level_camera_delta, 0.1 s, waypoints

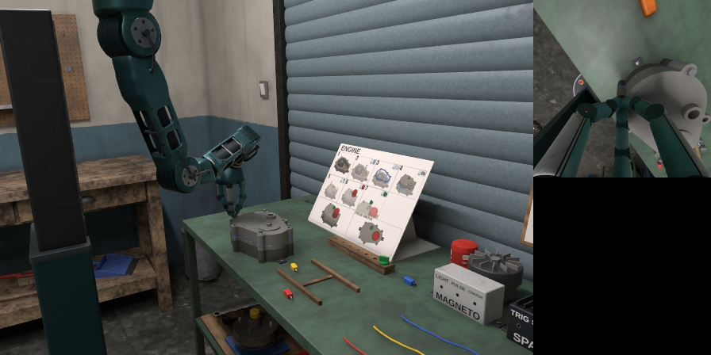R -127 414 1280, 0 100 0, 87 0 -50, 0, tips 0 -7 153, 6 4 154, -5 3 151. Base. Camera 520, -1 24 97, 100 5 0

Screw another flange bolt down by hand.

R499509499499529500500t500506497i492495496m505497498 B500500500
